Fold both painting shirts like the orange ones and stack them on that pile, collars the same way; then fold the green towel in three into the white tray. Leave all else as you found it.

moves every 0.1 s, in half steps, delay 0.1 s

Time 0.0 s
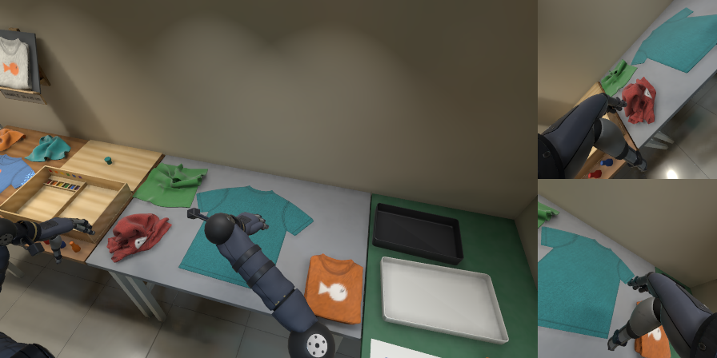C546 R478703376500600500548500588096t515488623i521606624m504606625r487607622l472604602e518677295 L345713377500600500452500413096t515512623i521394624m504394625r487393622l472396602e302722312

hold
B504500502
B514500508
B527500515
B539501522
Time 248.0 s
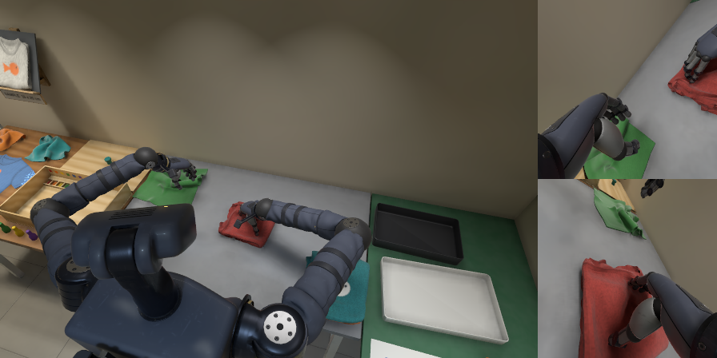C546 R476755426499600502442498581096t516493623i521606624m504606626r487606621l472604602e552678362 L416722452500600500439500421045t515483624i521423625m504422625r487423621l472420609e337684386

R496502484500464500500t499500500
R495504482498464501500
R498502483498464501500
R498502483500464500500m501499499
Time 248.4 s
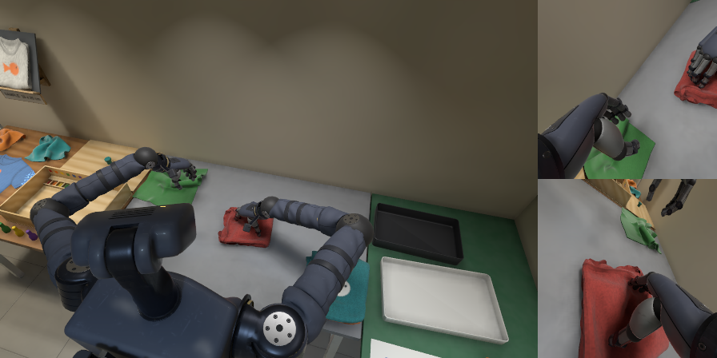C546 R475755423498600502422498563096t515492623i521606624m504606626r487606621l472604602e552675362 L416722452500600500439500421045t515483624i521423625m504422625r487423621l472420609e337684386

R495504482500464500500
R495504482498464501500
R496502484498464501500m501500500
R497502486500466500500e496520500
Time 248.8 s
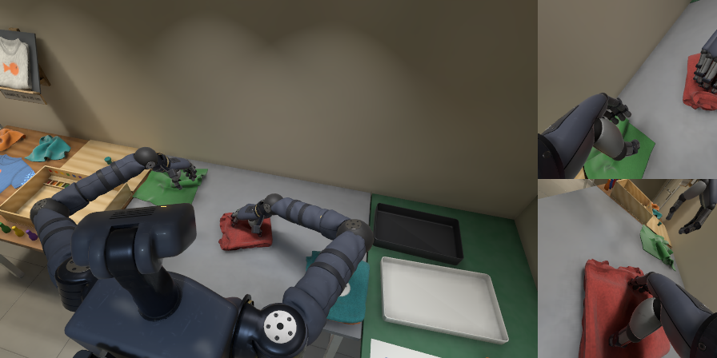C546 R474755419498600501408498540096t515492623i521606624m504605625r487606621l472604602e553680361 L416722452500600500439500421045t515483624i521423625m504422625r487423621l472420609e337684386

R496502484500466500500m500501501e491516505
R496502484498468501500e494516501
R496502484498468501500t501500500
R497500486500468500500t501500500
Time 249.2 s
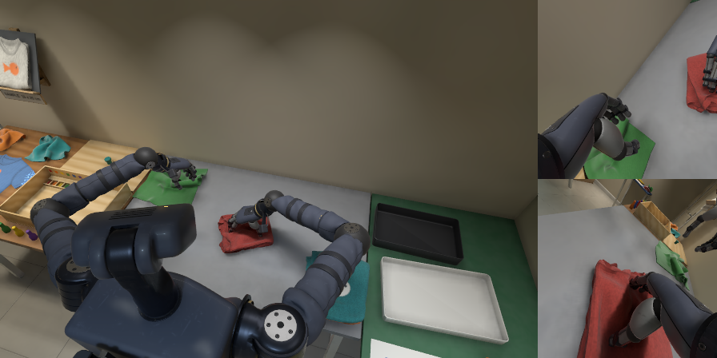C546 R474755416498600500401498516096t515492623i521606624m505606625r487606621l472604602e552684361 L416722453500600500439500421045t515483624i521423625m504422625r487423621l472420609e337684386

R497502486500470500500
R495502487498470501500
R495500487498472501500
R496500488501474502500
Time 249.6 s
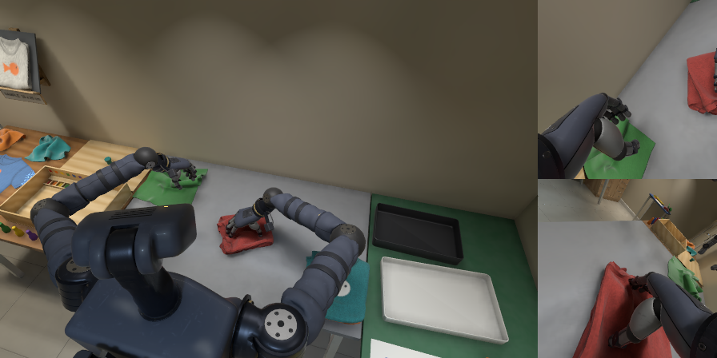C546 R473755413498600499400498493096t516491623i521606624m504606626r487606621l472604602e549687362 L416722453500600500439500421045t515483624i521423625m504422625r487423621l472420609e337684386

R496502488500474500500
R496502488500474500500e485500510
R496500488498476501500e485498510
R497500490498476501500
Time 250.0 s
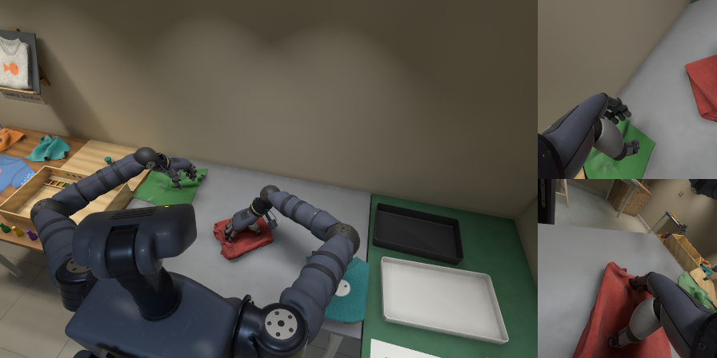C546 R472755411498600499404498473096t516491623i521606624m504606626r487606621l472604602e546688364 L416722453500600500439500421045t515483624i521423625m504422625r487423621l472420609e337684386

R495502491500478500500
R497502490500480500500
R497502490500480500500t499502500
R497502490500480500500
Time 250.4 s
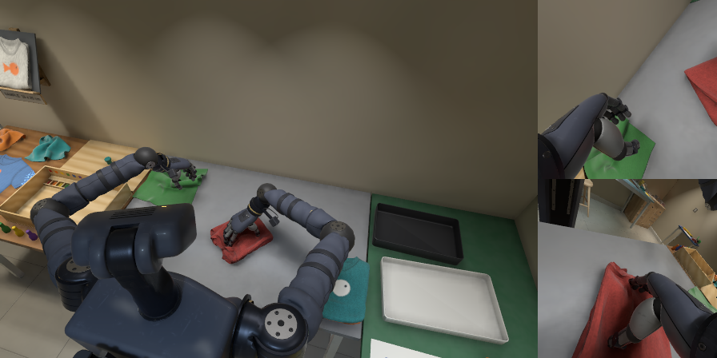C546 R472755408498600499410498457096t516491623i521606624m504606626r487606621l472604602e543688366 L416722453500600500439500421045t515483624i521423625m504422625r487423621l472420609e337684386

R498500492498482501500
R497500495498484501500t499501500
R497502495501486502500
hold
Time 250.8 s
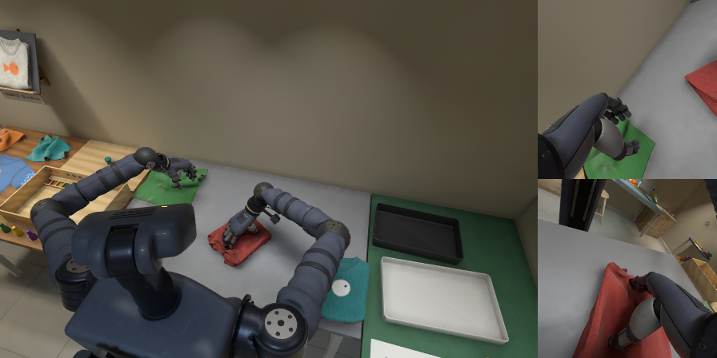C546 R471755407498600498416497445096t516491623i521606624m505606626r487606621l472604602e540689367 L416722453500600500439500421045t515483624i521423625m504422625r487423621l472420609e337684386

R499500498500498500500
R500500500
hold
hold
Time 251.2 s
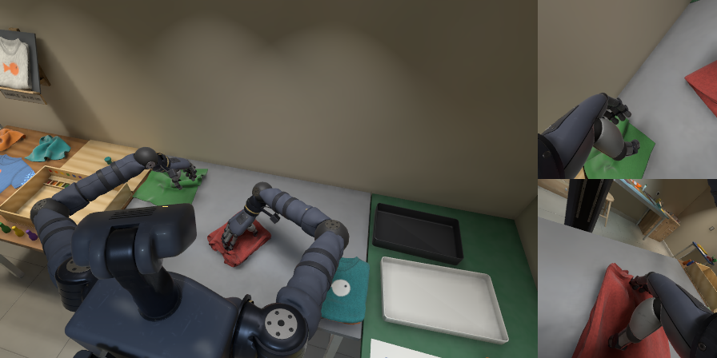C546 R471755406498600499418498442096t516491623i521606624m505606626r487606621l472604602e540689368 L416722453500600500439500421045t515483624i521423625m504422625r487423621l472420609e337684386

hold
hold
hold
Rt499502501
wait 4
R500496500498502501500
R500490500
R500486500500504500500t499501500
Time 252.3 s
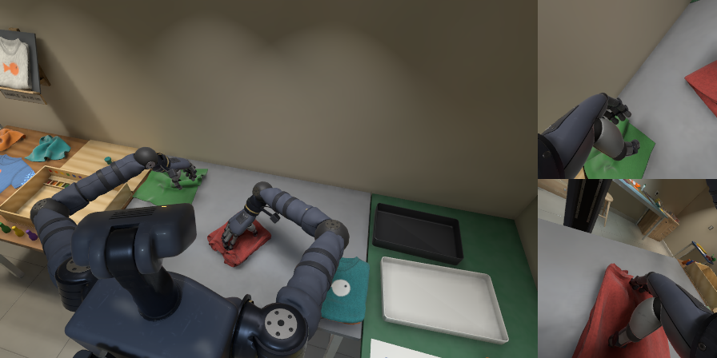C546 R471754406498600498418497443096t515492623i521606624m505606626r487606621l472604602e540689368 L416722453500600500439500421045t515483624i521423625m504422625r487423621l472420609e337684386

R499484498500506500500e507484501
R502482499500504500500t500497500
R502482499500504500500t500496500
R500482500500506500500t500496499
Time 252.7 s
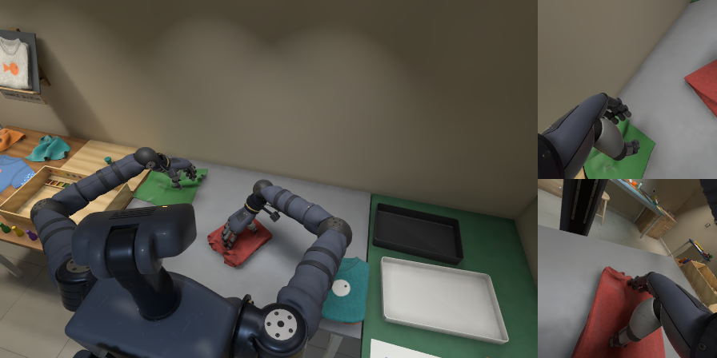C546 R471750406498600498416497446096t515490623i521606624m505606626r487606621l472604602e542686367 L416722453500600500439500421045t515483624i521423625m504422625r487423621l472420609e337684386

R500482500500506500500
R502480499500506500500
R502480499500506500500
R500482500500506500500
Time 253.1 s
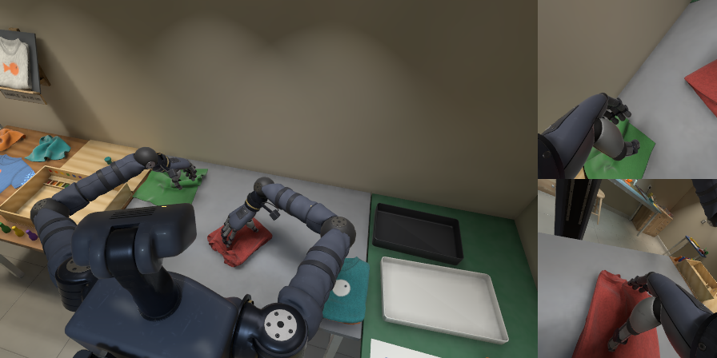C546 R471746406498600498414498450096t515487622i521606624m505606626r487606621l472604602e544684367 L416722453500600500439500421045t515483624i521423625m504422625r487423621l472420609e337684386

R500484500500508500500
R502484499502508499500
R502484499500510500500t500502501i500498501m499499500r500499500l500499500
R502484499500518500500
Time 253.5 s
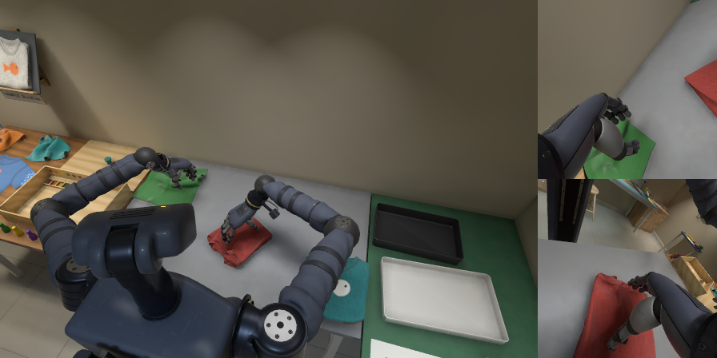C546 R471743406499600499411498455096t515488622i521606624m504606626r487606621l472604602e546682366 L416722453500600500439500421045t515483624i521423625m504422625r487423621l472420609e337684386

R505486502499526498500t500502501i500497501m500497500r500498500l500499501
R507486501497530499500e526480484
R509486500497530499500t500502501i500498501m500497500r500497500l500498501
R514486501497532499500t500506502m500501500l500498501
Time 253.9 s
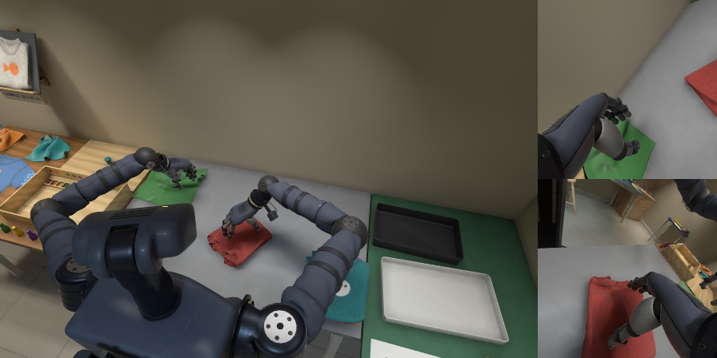C546 R472739406499600498404498474096t515490624i521602626m504603626r487604621l472603603e550679363 L416722453500600500439500421045t515483624i521423625m504422625r487423621l472420609e337684386

R515486503497534499500t500503501m500498500r500497500l500500501
R517486502497534499500t500504501m500499500l500499501
R520486503497534499500t500509502i500497501m500497500r500497500l500497502
R522488504499534498500t500501500i500498500m500501500
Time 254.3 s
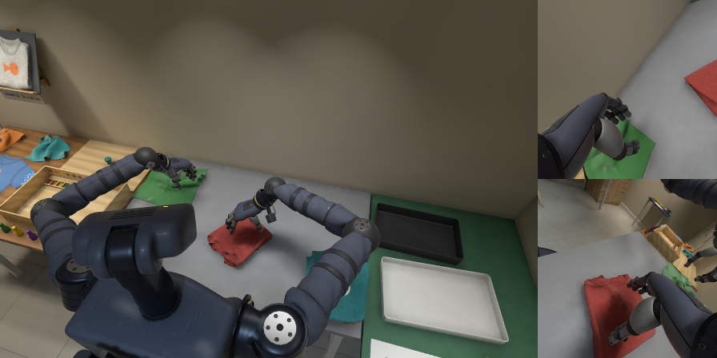C546 R476736407499600496400499499091t515495625i521601626m504602626r487601621l472601604e556676359 L416722453500600500439500421045t515483624i521423625m504422625r487423621l472420609e337684386

R522488504499534498500t500502500m500499500r500496500l500497501e525472478
R522488504497534499500t500495498i500502499m500497500
R525488505497536499500t500499499i500503499m500496500r500497501l500499501
R525490505497536499500t500501499i500504498m500496500l500499501
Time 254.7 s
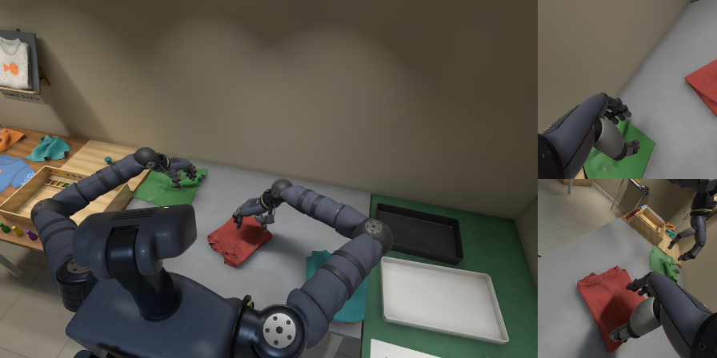C546 R481734408499600495403500526086t515497625i521596627m504600626r487597621l472597606e561671354 L416722453500600500439500421045t515483624i521423625m504422625r487423621l472420609e337684386

R523492506497536499500t500503500i500499499m500496500r500497500l500497502
R522494507496536497500t500503500i500498498m500496500l501498501
R519492506498536496500t500503501i500506499m500499500r501500500
R518494504499536498500t500510501i500504499m500498500r501500500e509470486
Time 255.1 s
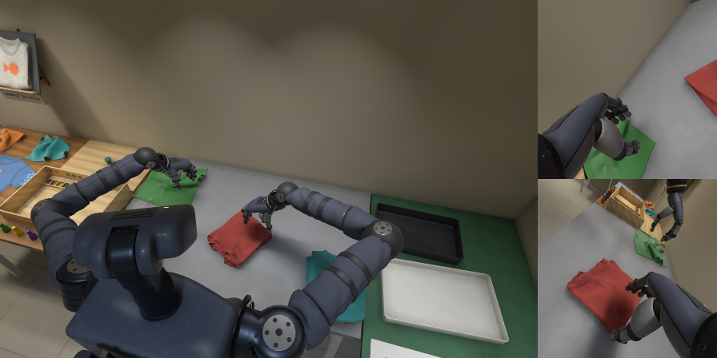C546 R486732409498600493414502552079t515500625i520592627m504595626r487594621l472595607e565666350 L416722453500600500439500421045t515483624i521423625m504422625r487423621l472420609e337684386

R516498505497536499500t500503500i500500499m500495500r500496500l500497501e504470491
R513500507497534499500t500500499i500494499e502476495
R511500508498532501500t500498499m500495500r500496500l500497501e502482495
R511498508499532503500t500501500i501498498r500498500l500498501
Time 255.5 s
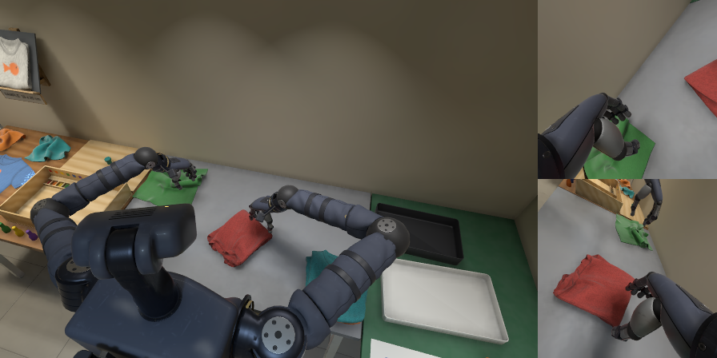C546 R489732411497600492431504572072t515504625i520592627m504590626r488591621l473592608e566660348 L416722452500600500439500421045t515483624i521423625m504422625r487423621l472420609e337684386

R512498505498532501500t500501500i501501499m500499500r500498500l500498501
R512500505498532501500t500508500i500501500m500497499r500498500l500498501
R510500506498532501500t500501500i500498500m500498500r500497500l500497501
R510500506498530501500t500502500i500496500m500498500r500498500
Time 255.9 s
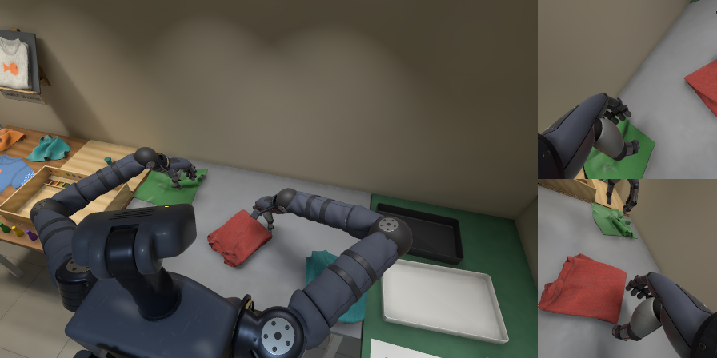C546 R492731412494599492451504587067t515508625i521592626m504587625r488588621l472590609e567658347 L416722452500600500439500421045t515483624i521423625m504422625r487423621l472420609e337684386

R508500507499530503500t500501500m500498501r500498500l500498500
R508502507499530503500i500496500m500498500e500496500
R509502504498528501500t500502500i500496500m500498500r500498500l500498500
R507500505498528501500i500496500l500499500
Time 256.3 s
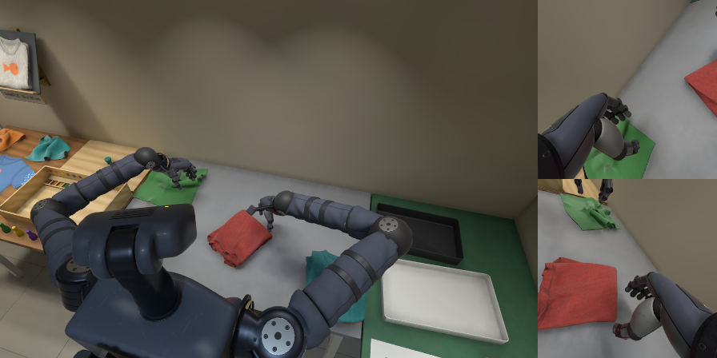C546 R494732414490599493472504596062t515509625i521587626m504585626r488586621l473587609e567658347 L416722453500600500439500421045t515483624i521423625m504422625r487423621l472420609e337684386

R507500505498528501500t500502500i500500499m500499500r500498500l500498500
R507500505498526501500t501509499i500497500m500496499
R507502505498526501500t500501500i500499500m500499500r500498500l500498500
R507502505499526503500t500506499i500494500m500497499l500499500
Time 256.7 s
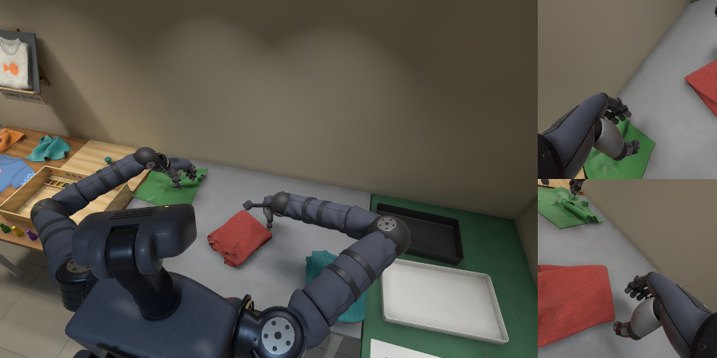C546 R495732415488599494492505600054t515514624i521584625m504582625r488584621l473585609e566659348 L416722453500600500439500421045t515483624i521423625m504422625r487423621l472420609e337684386

R506502506499524503500t500498500i500497500m500499500r500498500l500499500
R505502504498524501500t500503500i500499500
R505502504498524501500t500499500i500499500m500501500r500498500l500499500
R505502504498522501500t500499500m500499500l500499500e493494508
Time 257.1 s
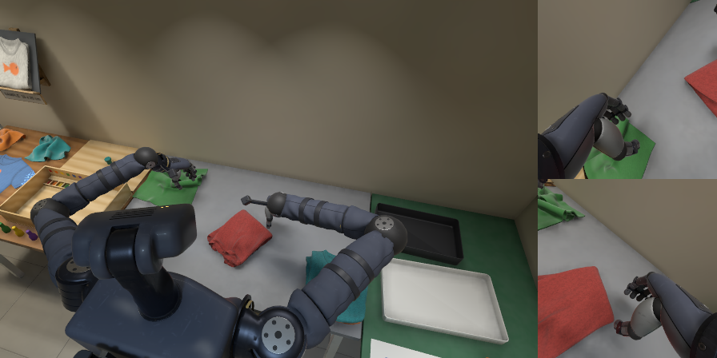C546 R496732416485599495511506599050t515515624i521581625m504581625r488582621l473584609e565660349 L416722453500600500439500421045t515483624i521423625m504422625r487423621l472420609e337684386

R505500504498520501500t500499500i500499500m500500501r500498500l500498500
R505500504498520501500t500505500i500498500m500499500
R503502505498520501500t500501500m500498500r500498500
R503502505500518500500t500504500i500498500
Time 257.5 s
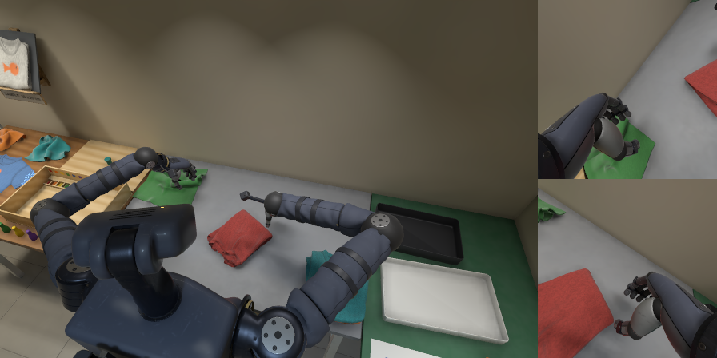C546 R497732417484599497527508596048t515517624i521579625m504580625r488580622l473581609e563660351 L416722453500600500439500421045t515483624i521423625m504422625r487423621l472420609e337684386

R503502505500518500500t500499500i500499500m500498500l500499500
R502502504498516501500
R502502504498516501500t500499500m499500500r500499500l500499500
R501502502500514500500m500499500l500499500
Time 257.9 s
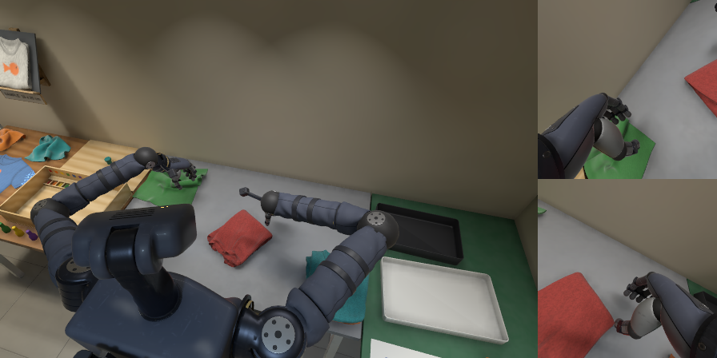C546 R498733419483598498539509591046t515517624i521578625m504578625r488579622l473581609e562660353 L416722453500600500439500421045t515483624i521423625m504422625r487423621l472420609e337684386

R501502502500512500500
R501500502500508500500
hold
R500500500
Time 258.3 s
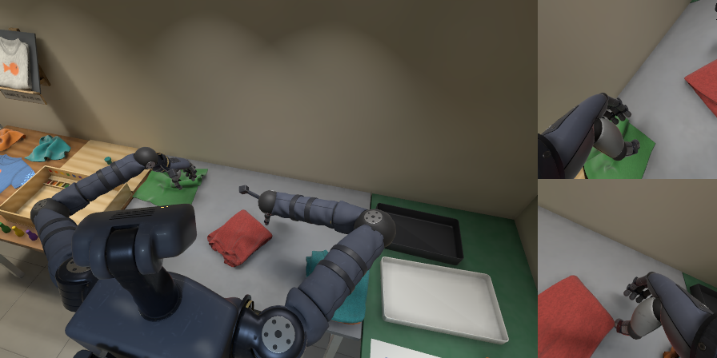C546 R498733419483598499547509588046t515516624i521578625m504577625r488578622l472580609e560661354 L416722453500600500439500421045t515483624i521423625m504422625r487423621l472420609e337684386

hold
L504500500
L521502498498504501500
R499502498 L540502495497510499500
R499504498 L555504493496514500500e532502526
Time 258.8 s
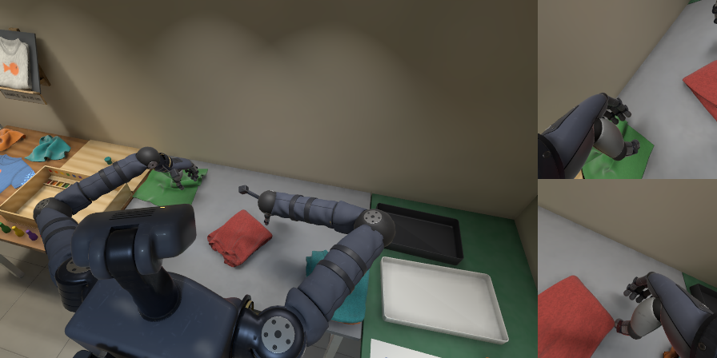C546 R498733419483598500546509588046t515516624i521578625m504577625r488578622l472580609e560661355 L419722452500600499437500422045t515483624i521423625m504422625r487423621l472420609e338684387

R497506499 L562506492495516498500
R497506499500502500500 L568510491495516498500
R496508497 L572516487495518498500
R495510498 L574518486493522499500
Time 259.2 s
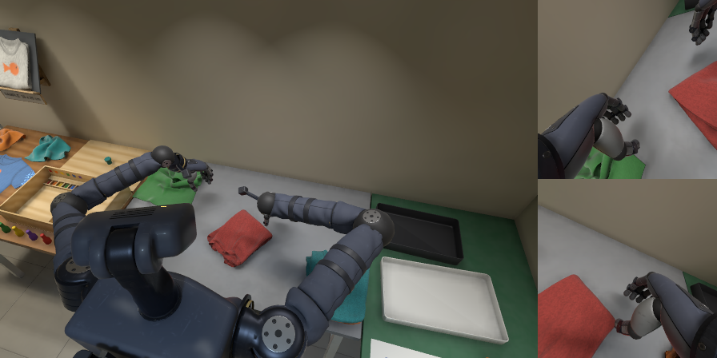C546 R497734419483599500547509588046t515516624i521578625m504577625r488578622l472580609e560661355 L433724450501600495428497431045t515483624i521423625m504422625r487423621l472420609e347686393

R494510497 L576520485492522497500
R495512496 L576522485494522497500
R494514497500502500500 L570526483495522498500
R492514497 L567528481495518498500e551512519
